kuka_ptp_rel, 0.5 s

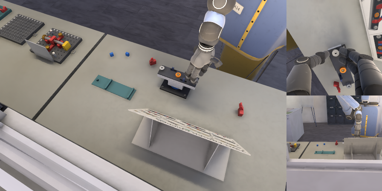R joints 141 8 -125 121 -43 30 -158, 570 75 989, 1 0 -100, 100 -1 1, 28, tips 0 -26 177, 15 25 178, -15 25 178. Torso joints 554. Base. Camera 1089 376 1746, -29 -44 -85, -77 63 -6

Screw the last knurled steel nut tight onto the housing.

PTP_REL {A1 -0.04, A2 -0.04, A3 -0.37, A4 -0.11, A5 0.46, A6 0.13, A7 -4.33}
GRIP(28.9)
